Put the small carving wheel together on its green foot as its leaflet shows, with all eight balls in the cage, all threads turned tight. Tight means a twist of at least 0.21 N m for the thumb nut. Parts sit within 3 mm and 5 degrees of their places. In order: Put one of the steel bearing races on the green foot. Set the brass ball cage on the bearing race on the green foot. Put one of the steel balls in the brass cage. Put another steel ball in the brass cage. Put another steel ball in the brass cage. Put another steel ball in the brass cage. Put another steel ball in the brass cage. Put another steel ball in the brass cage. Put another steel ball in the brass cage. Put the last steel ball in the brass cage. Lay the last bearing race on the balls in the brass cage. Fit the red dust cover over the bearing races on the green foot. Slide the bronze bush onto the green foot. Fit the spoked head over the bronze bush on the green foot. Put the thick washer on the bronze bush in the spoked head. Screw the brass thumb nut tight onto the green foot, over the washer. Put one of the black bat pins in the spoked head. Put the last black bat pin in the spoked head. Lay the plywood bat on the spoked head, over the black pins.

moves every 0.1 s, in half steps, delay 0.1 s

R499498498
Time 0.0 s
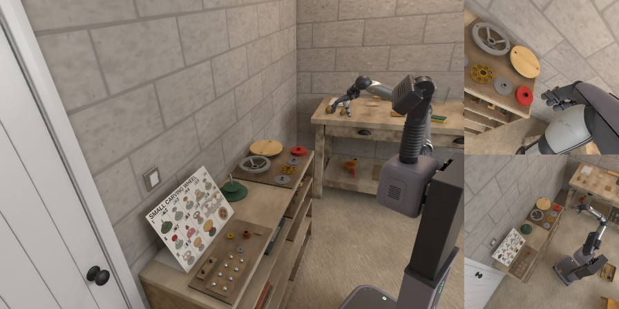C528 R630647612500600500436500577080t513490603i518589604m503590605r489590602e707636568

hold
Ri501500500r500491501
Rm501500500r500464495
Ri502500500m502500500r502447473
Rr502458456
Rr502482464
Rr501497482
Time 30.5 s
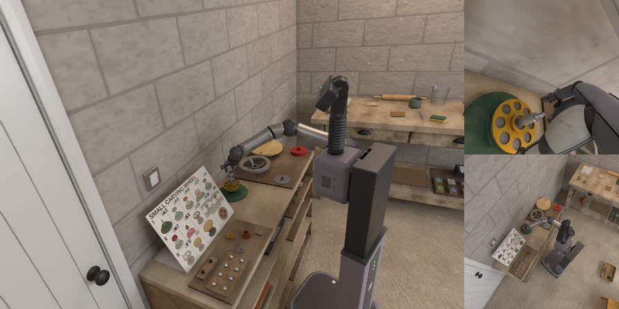C528 R474707580500600502457498590059t513490603i513587604m505536563r492534555e556644575

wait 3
R511484495500494500500t500509501i500495501
R525474488500486500500t500516501i500488501
R556474474497476499500i500488500e550450543
R589484459497468499500t500511500i500492499e569442554
R611494449497464499500t500513500i500492499e581442558
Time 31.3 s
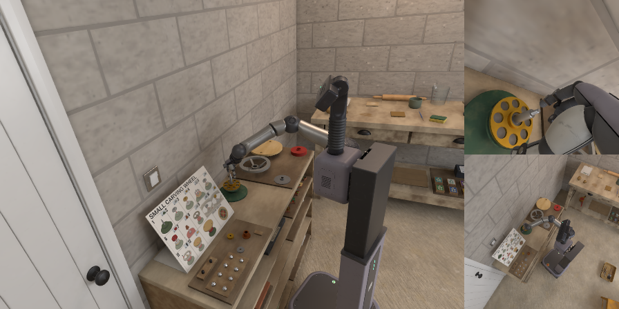C528 R480704577500600501449499586038t513505604i513574606m505537562r492534555e563636581

R617500447497462499500t500512500i500488500e580450551
R597512453497464499500t500502500i500497500e565468541
R572524465499468498500t501510498i501490499m500500499r500500499e545486530
R541524479499480498500t500502500i500495500m500500501r500500501
Rt500502500m500500501
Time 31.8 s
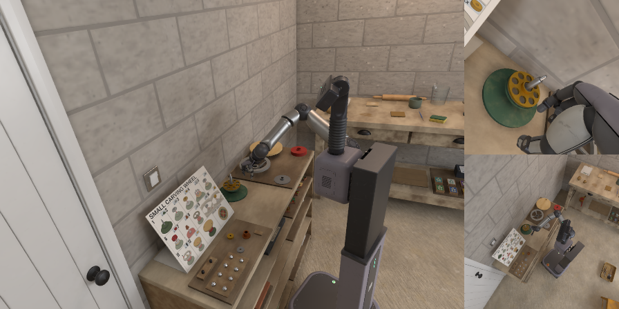C528 R500705568499600501429499571022t513516604i513565605m505537562r492534555e575630589

Rt500507499i500492499m500500499r500500499
Rt500499500i499500500m500500499r500500499
Rt500499500i500502500
Rm500500501r500500501
hold
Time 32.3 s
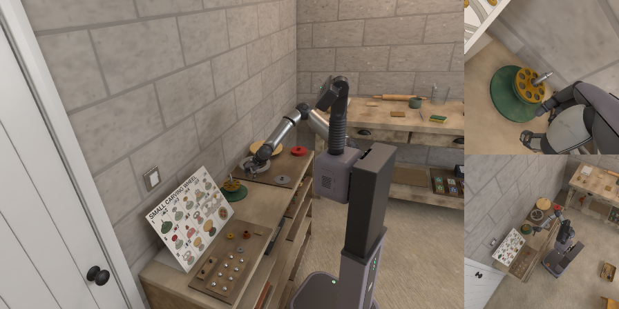C528 R502707567500600500427500568016t513519604i513560605m505536562r492534555e576630590

hold
R499500498
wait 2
B499502503
B498508514
B495516528
B493524542
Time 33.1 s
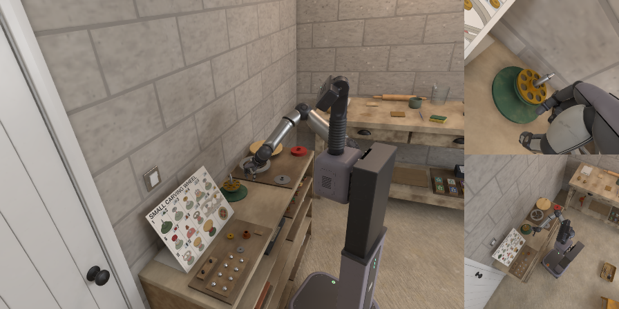C528 R501707565500600500426500567017t513519604i513561605m505536562r492534556e574630588

B490531554
B488536564
B487539570
B486541573
B486541573
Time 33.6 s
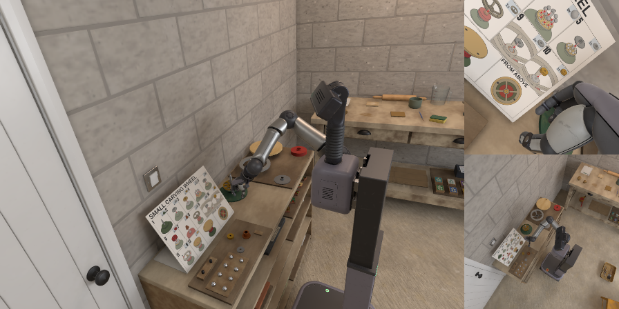C528 R481707521500600500412500548017t513519604i513561605m505536562r492534556e545630557

B486539570
B488535564
B490530554
B493523542
B495515528
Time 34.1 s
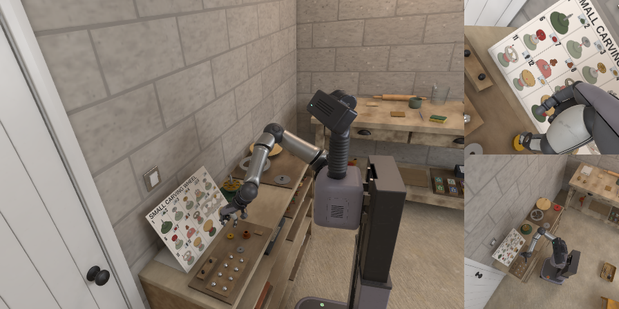C528 R474707476500600501404500527017t513519604i513561605m505536562r492534556e530630530

B498507513
hold
hold
hold
hold
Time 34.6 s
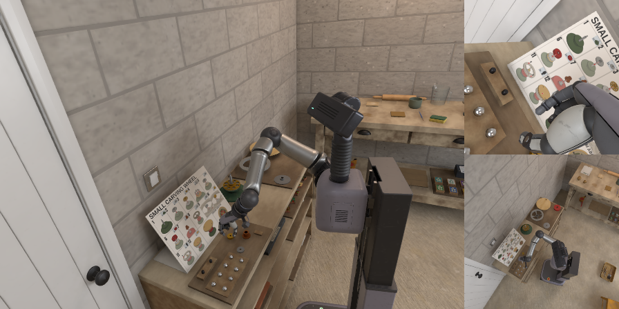C528 R474707467500600500403500522017t513519604i513561605m505536562r492534556e527630523

hold
R501518497
R499542498
R497572497
R497592497e468548484
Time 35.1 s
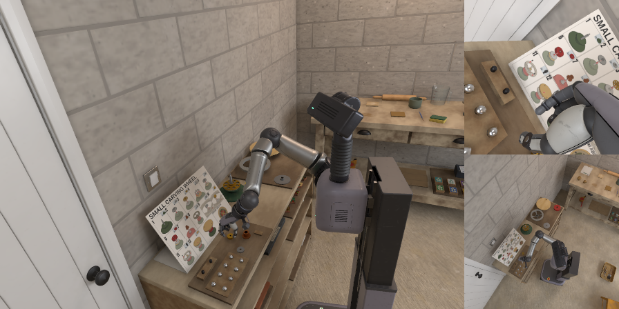C528 R474710466500600500403500522017t513519604i513561605m505536562r492534556e526631522

R496604495e466560483
R498602496500498500500
R498586496
R501564497
R501538497
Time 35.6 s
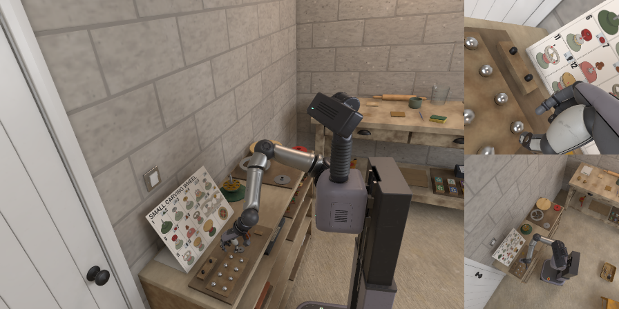C528 R473733466500600500402500522017t513519604i513561605m505536563r492534556e518644517

hold
hold
hold
R503506501t500503500i500497500
R501514502t500504500i500496500
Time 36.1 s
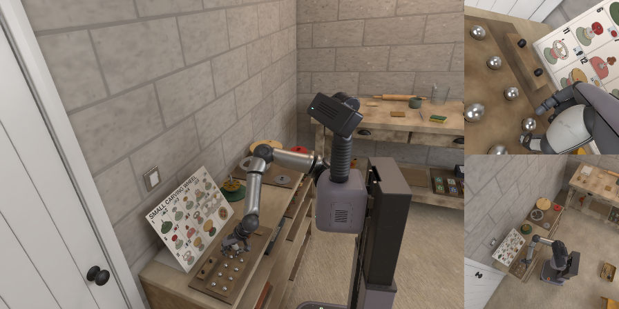C528 R473736466500600500402500522017t513519604i513561605m505536563r492534556e518646516

R501514502
R500508500498500501500t500503500i500496500
Rt500503500i500496500
Ri500496500
Rt499503500i500495500
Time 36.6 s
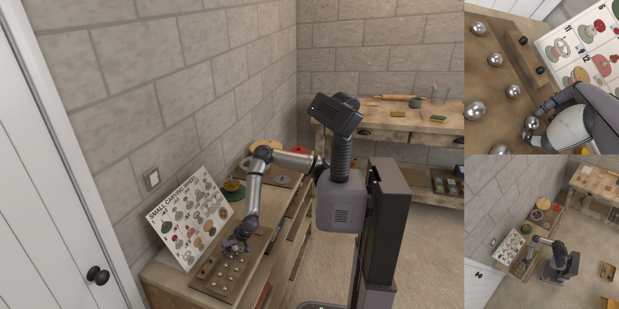C528 R472738466499600499402500522010t513524604i513556605m505536562r492534556e517647517

Rt499503500i500495500
Ri500494500
Rt500498500i501493499
Rt501503499i501494498r500500499
Rt501507498i501492497m500500498r500500498
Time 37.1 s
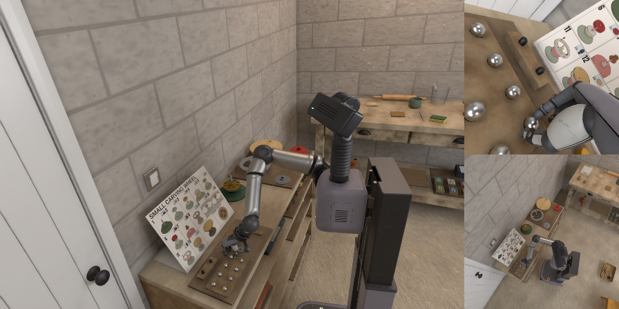C528 R472738466499600499402499522008t512524604i513552606m505536563r492534556e517647517

Rt501509498i501495498m500500497r500500497
R503498501
R503484501t501507499m500500497r500500498
R501466506i501494499r500500498
R502446528500498500500m500500497r500500498
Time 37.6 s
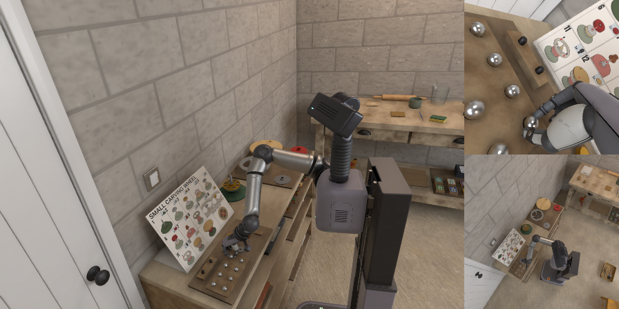C528 R473737466500600499402500521006t513525604i513552605m505537559r492534552e518647517

R502436556e534456559
R503442589502496499500t500506498m500500498r500501498e546458582
R501456614502496499500
R503466626500494500500
R502468629
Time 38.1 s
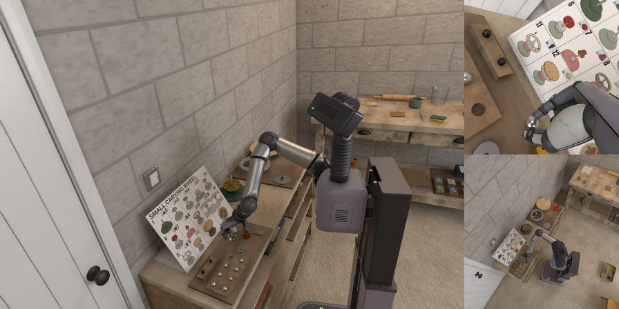C528 R472725483500600500402500519006t513526604i513552606m505537556r492535549e525638530

R503468628500496500500
R501468627502496499500
R501468627502496499500
R502468629502496499500e581500567
R502468629500496500500
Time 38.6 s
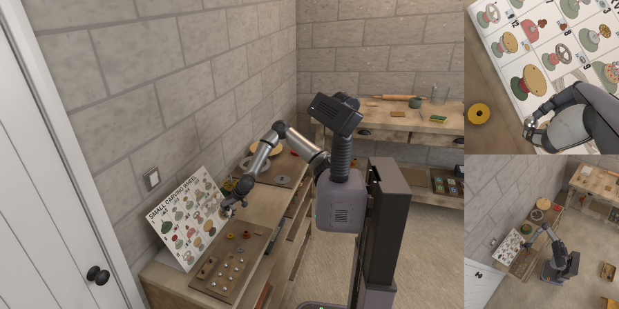C528 R472718512500600500401500516006t513526604i513552606m505537556r492535549e541634549

R502468629500496500500
R501468627500496500500
R501468627502496499500
R501468627502496499500e558520535
R502468629502496499500e551530534
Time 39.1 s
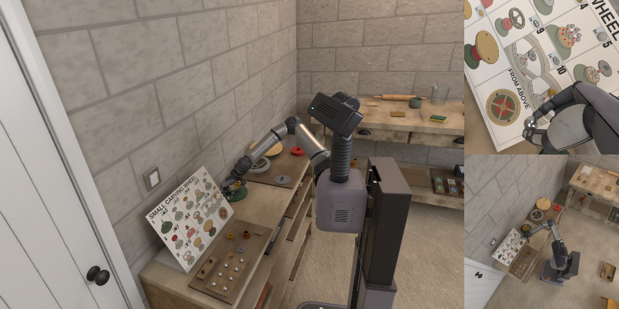C528 R472712541500600500401500513006t513526604i513552606m505537556r492535549e558635560

R502468629502496499500e545538532
R502470629502496499500
R501470627502494499500
R501468627
R502468629501494502500
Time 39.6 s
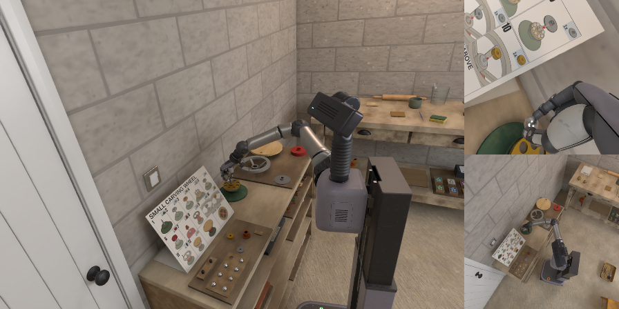C528 R471705570501600500400501509006t513526604i513552606m505537556r492535549e566643567

R503474626
R502506616503494501500t502506499m500501499
R500544597502494499500
R500582562502494499500
R500602529
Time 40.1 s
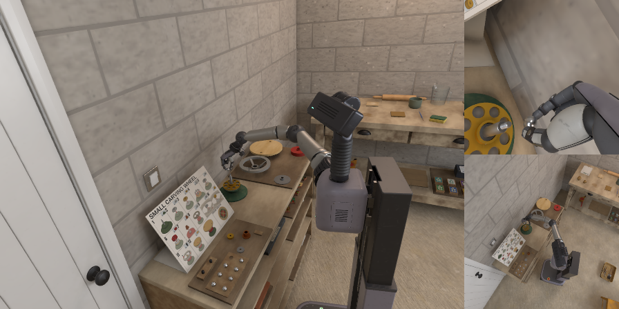C528 R471707596500600499400501505007t514525604i513552606m505538555r492535549e562650568

R501596506503496501500
R502574499
R501542497
hold
hold
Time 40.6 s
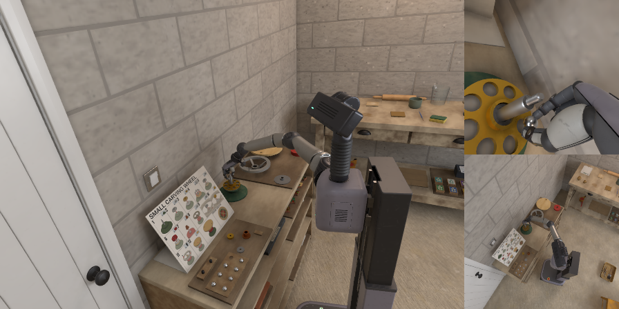C528 R471724598500600500400500503007t514525605i513552606m505538555r492535549e558658568

hold
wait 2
Rt499507498
R501496497
hold
hold
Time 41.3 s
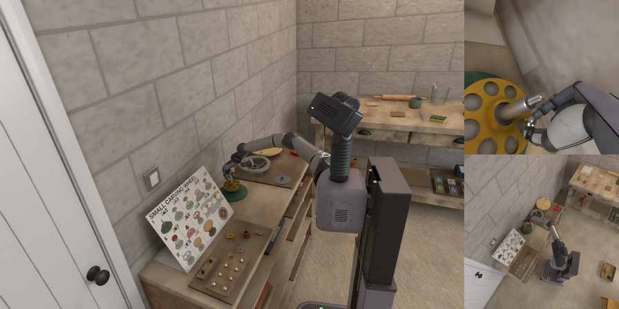C528 R471724598500600500400500503006t513526604i513552606m505538555r492535549e558658568

hold
R501502497
R501506497
R501514497
R501516497t501506498
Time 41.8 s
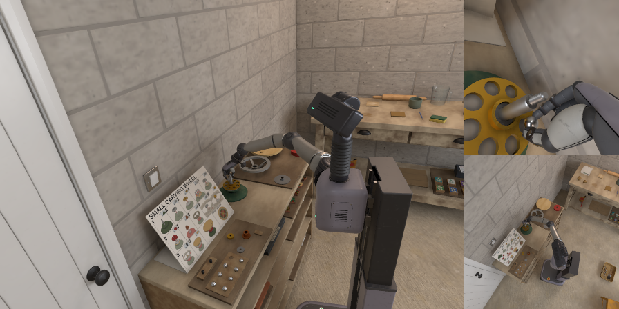C528 R471725598500600500400500503006t513526604i513553606m505538555r492535549e557659568

hold
R501504497
hold
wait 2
R501498497t501505499i500495498
R501494497t500502500i500498500
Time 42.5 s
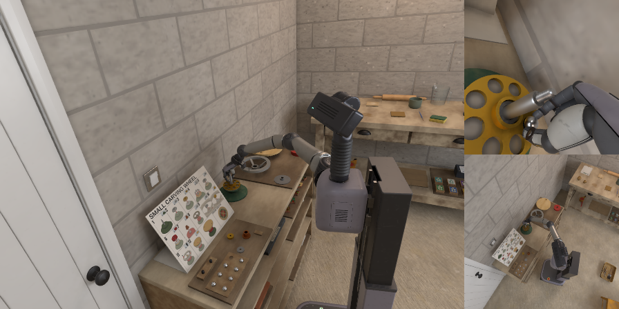C528 R471727598500600500400500503006t513526604i513552606m505538555r492535549e557660568

R502478499500498500500t500499500i500501500
R501454497500496500500t500498500i500502500
R501420497500492500500t500497500i500503500
R503398488500490500500t500493500i500508500m500500501r500500501e519468502
R510398460500486500500t500495500m500499504r500499504e538466507
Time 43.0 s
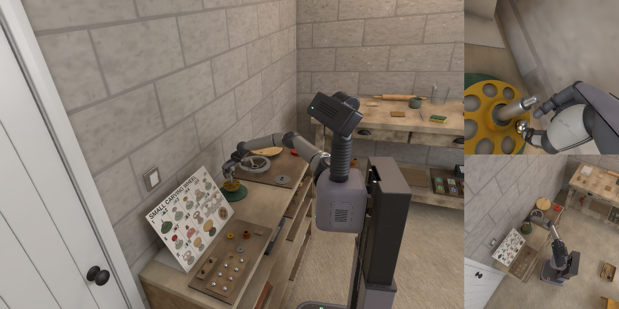C528 R471718598500600500400500500011t513523604i513555606m505538555r492535549e559655568

R519418426500484500500i500504499m500500503r500499504
R527456395500484500500m500500505r500499504
R531490376500484500500t500499500m500500504
R532512367500486500500r500500502
R531518365497486499500
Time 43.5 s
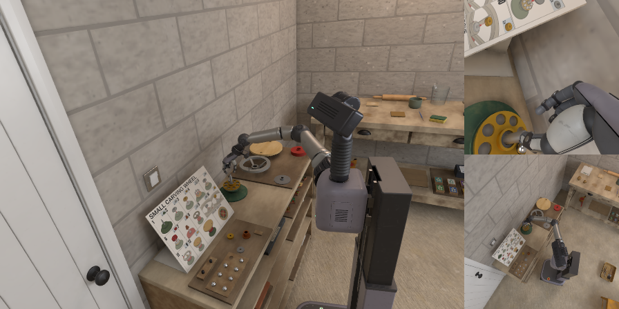C528 R475706582500600501401500490017t513519604i513561605m505537561r492533554e569651570

R528520364497486499500e531508506
R526520365498486501500
R524520364500486500500
R521520363500486500500
R518520362499486498500
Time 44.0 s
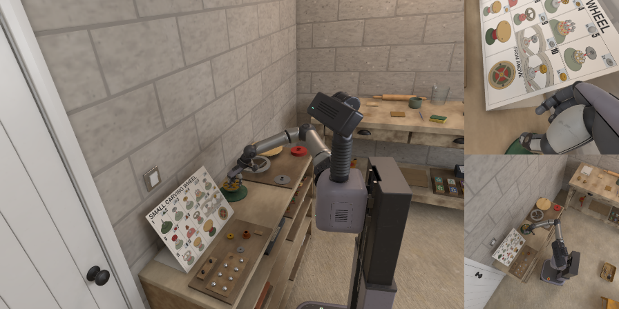C528 R482710553500600500402500479018t513518604i513561605m505537562r492534555e576651571

R517522363499486498500
R513522364497486499500e448470482
R510524363498486501500e436472476
R508522362498486501500e425476470
R505522361500486500500e415480462
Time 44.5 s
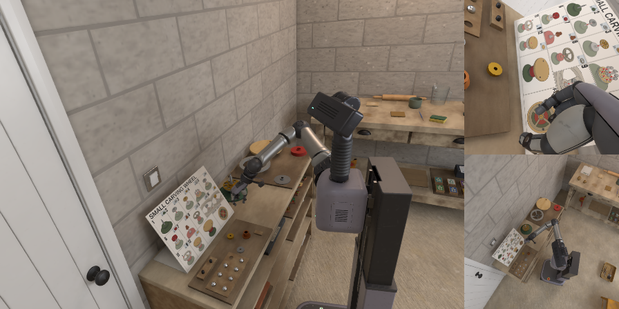C528 R486716520500600500405500468018t513518604i513561605m505537562r492534555e563643566

R502522360498486501500
R499524362498486501500
R497524363498486501500
R495524364500486500500
R491524364500486500500
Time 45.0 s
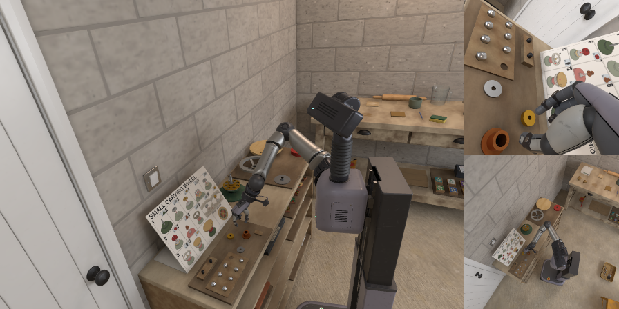C528 R486721493500600501409500459018t513518604i513561605m505537562r492534555e546641556

R489526364498486501500
R487536374498486501500
R488548391498486501500
R493556426500488500500
R498556461500492500500
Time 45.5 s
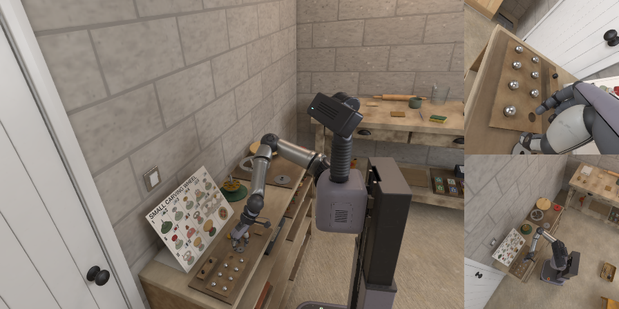C528 R484729463500600500414500449018t513518604i513561605m505537562r492534555e524648535

R500538487
R501518497498498501500
hold
hold
hold
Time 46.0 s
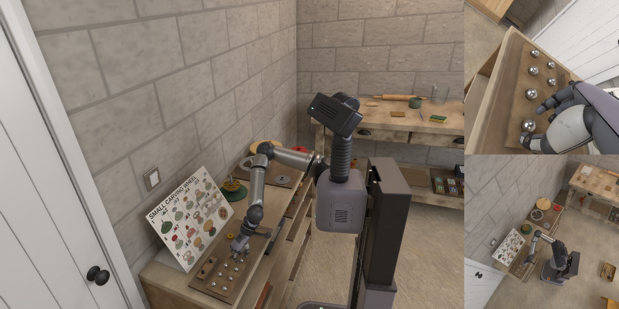C528 R484736460500600500416500446018t513518604i513561605m505537562r492534555e522652534

hold
hold
R500500500
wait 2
R501510502t500505500i499496500
R499518503
R499516503i500496500
Rt500504500i500496500
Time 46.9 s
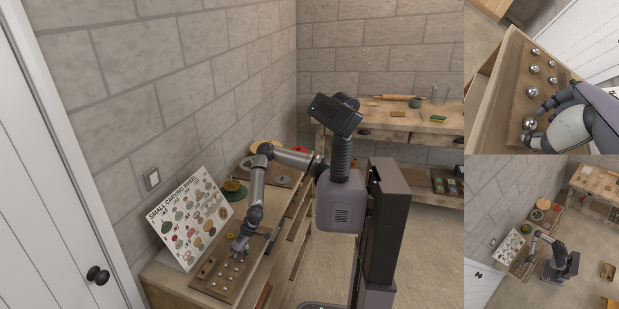C528 R483738460500600500416500446013t513522604i512558605m505537562r492534555e522654534

Rt500504500i500496500
Ri500495500
Rt500504500i501495500
Rt500499500i501494500
R504504498502500499500t500499500i501493500
